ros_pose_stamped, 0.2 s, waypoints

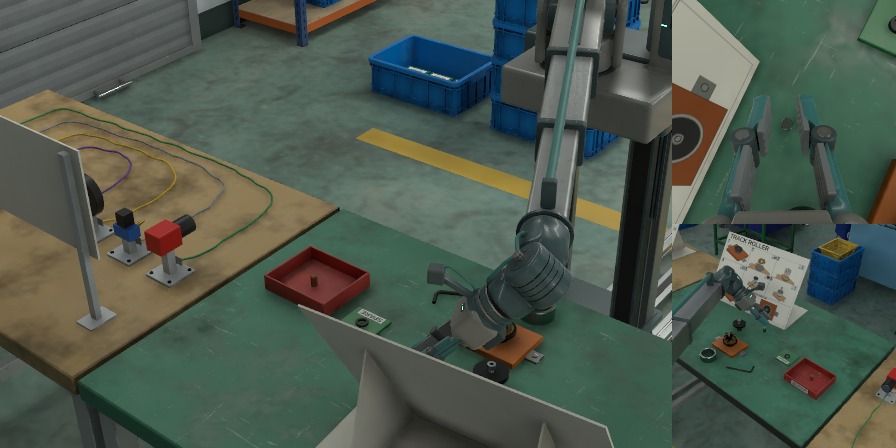R 972 262 62, 35 -62 -70, -87 -49 0, 22. Base. Camera 1977 998 1077, -63 -56 -53, -64 76 -4
pose: {position: {x: 0.9716, y: 0.2620, z: 0.0622}, orientation: {x: 0.797, y: -0.465, z: 0.332, w: 0.195}}
gripper: {position: 0.0218}
base: {forward: 0.0000, left: 0.0000, turn_left: 0.000}

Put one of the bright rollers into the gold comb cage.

pose: {position: {x: 0.9716, y: 0.2626, z: 0.0582}, orientation: {x: 0.798, y: -0.465, z: 0.332, w: 0.193}}
base: {forward: -0.0001, left: 0.0000, turn_left: 0.000}
